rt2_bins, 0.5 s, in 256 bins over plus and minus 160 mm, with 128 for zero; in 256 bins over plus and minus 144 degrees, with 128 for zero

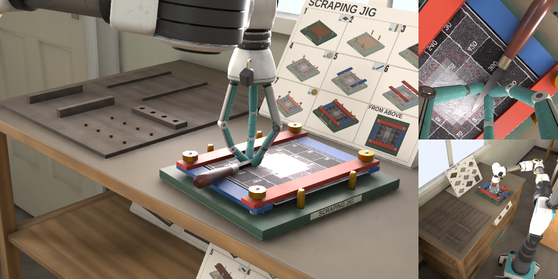R 445 -467 49, -3 0 -100, 14 99 -1, 6, tips 0 -13 199, 2 5 198, -7 5 199. Base. Camera -528 -984 508, 79 49 -36, 53 -85 0

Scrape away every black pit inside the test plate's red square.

0 132 147 128 128 128 138 255 128 128 128 128 128 128 128 128 128 128 128 128
